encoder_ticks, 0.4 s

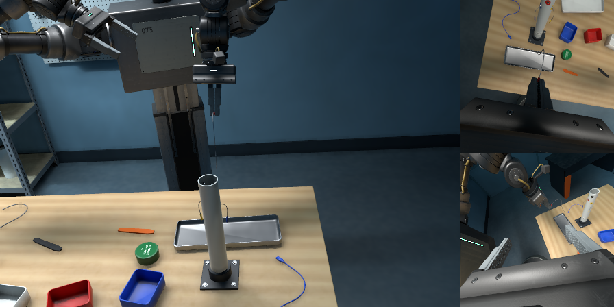R joints 106 54 -48 143 -62 21 -37, 364 -125 514, 27 77 -57, 91 -40 -11, 110. L joints 121 19 -102 120 -69 1 -2, 505 80 343, 37 -15 -91, -26 -96 6, 3. Torso joints 781. Camera 1480 -37 808, -84 13 -52, 20 98 -8
3256,2665,1499,3679,1348,2283,1623,110,3426,2262,885,3416,1262,2059,2030,3,781

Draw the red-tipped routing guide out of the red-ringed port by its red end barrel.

3256,2665,1499,3679,1348,2283,1624,110,3426,2262,885,3416,1262,2058,2030,0,781
